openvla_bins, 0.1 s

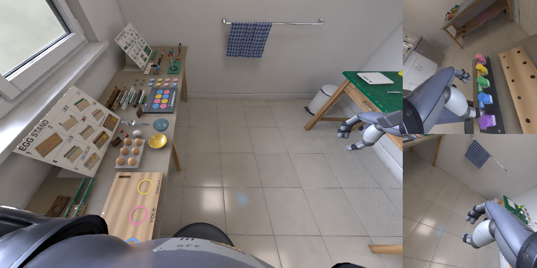R 436 20 439, 0 61 79, 16 -78 60, 29, tips 15 25 124, 23 69 125, 6 69 125, -10 40 66, -22 39 59. L -265 560 319, -1 62 78, -34 -74 58, 78, tips 17 -1 125, 24 -93 126, 6 -94 126, -10 -41 62, -22 -40 56. Base. Head 9 53. Camera 1523, 0 -61 -79

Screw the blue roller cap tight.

128 128 128 128 128 128 77 128 128 128 128 128 128 128 128 128 128 128 128 128 128 128 128 128 127 128 128 128 255 128 128 128 128 128 128 128 128 128 128 128 129 128 128 129 128 128 128 128 128
